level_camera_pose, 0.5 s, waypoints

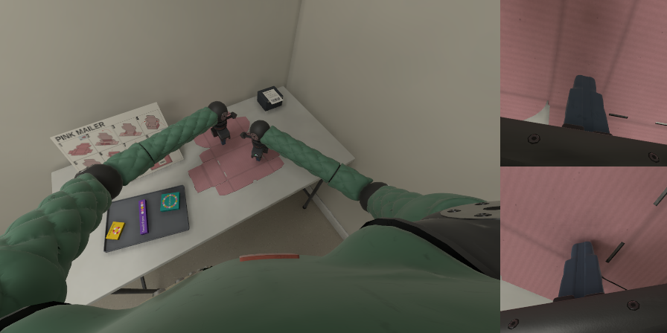R 44 855 577, 1 100 0, 28 0 96, 0. L -139 826 658, 1 100 0, 49 0 -87, 0. Base. Camera 880, 0 85 53, 100 0 0
R511714394501600500528500596000 L465706415501600500549500413000 B500500500

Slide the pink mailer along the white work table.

R511717394500600500528500596000 L465716414500600500549500413000
